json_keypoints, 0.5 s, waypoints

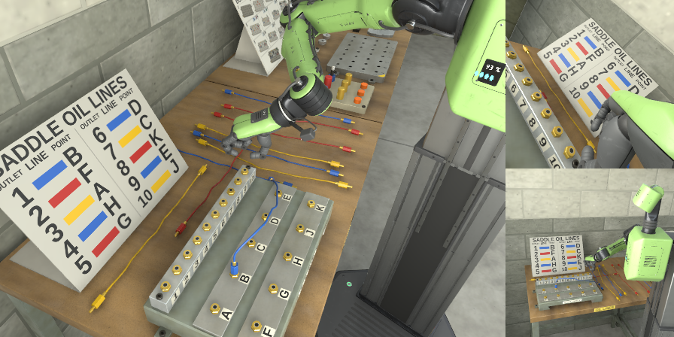R 302 -402 129, 1 -22 -98, 66 -73 17, 15, tips 17 26 106, 17 68 108, 6 44 74, -10 40 66. Base. Camera 829 69 706, -58 -49 -65, -66 75 3
{"arm": {"points": [300.1, -376.2, 246.6, 290.2, -389.6, 126.5, 313.1, -414.9, 132.4], "thumb": [17.1, 26.4, 106.4], "index": [17.0, 68.1, 108.2], "middle": [6.4, 43.8, 74.2], "ring": [-10.2, 40.2, 65.7]}, "base": [0.0, 0.0, 0.000]}

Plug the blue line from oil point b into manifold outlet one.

{"arm": {"points": [194.9, -420.5, 165.0, 167.2, -419.8, 47.0, 184.0, -450.0, 47.9], "index": [17.0, 68.3, 108.1], "middle": [6.4, 43.8, 74.3], "ring": [-10.2, 40.1, 65.4]}}
